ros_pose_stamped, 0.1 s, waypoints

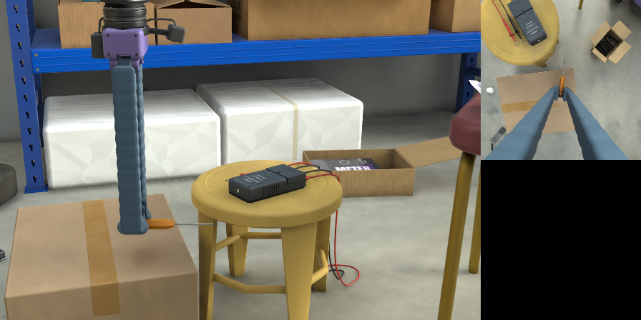R 906 -139 282, 2 0 -100, -52 86 -1, 14. Camera 279 608 700, 47 -82 -32, -87 -49 0
pose: {position: {x: 0.9056, y: -0.1388, z: 0.2816}, orientation: {x: -0.269, y: 0.963, z: -0.004, w: 0.008}}
gripper: {position: 0.0140}

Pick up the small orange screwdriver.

pose: {position: {x: 0.9044, y: -0.1454, z: 0.3146}, orientation: {x: -0.273, y: 0.962, z: 0.001, w: 0.001}}
gripper: {position: 0.0119}
